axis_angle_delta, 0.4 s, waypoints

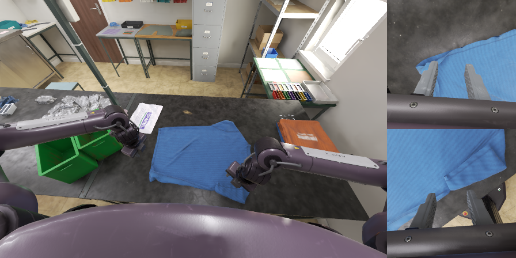R 300 -162 197, 15 7 -99, -62 -77 -15, 44. L 408 302 191, 12 12 -99, 94 -34 7, 38. Base. Head 4 54. Camera 129 6 800, 58 4 -81, 7 -100 0

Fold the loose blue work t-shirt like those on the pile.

right position: -1.0 -5.2 0.7; rotation: 0.01 0.18 -0.98 25.1
left position: -3.7 -1.6 1.1; rotation: -0.37 0.26 0.89 10.3
base: 0.0 0.0 0.0
